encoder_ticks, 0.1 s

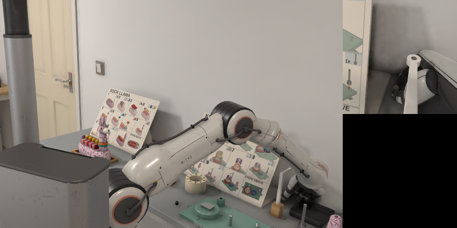R joints 40 58 69 59 42 -67, 772 -357 842, 27 46 -84, 89 -45 4, 9, tips 22 46 176, 22 89 178, 9 62 105, -14 57 94, -31 55 84. Torso joints 520. Base. Camera -608 -402 1552, 89 36 -29, 39 -92 3
2503,2707,2837,2718,2531,1287,9,22,46,176,22,89,178,9,62,105,-14,57,94,-31,55,84,520,0,0,2048

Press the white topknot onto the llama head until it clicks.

2503,2709,2836,2719,2530,1286,5,21,48,176,22,86,178,9,62,106,-14,57,94,-30,55,85,520,0,0,2048
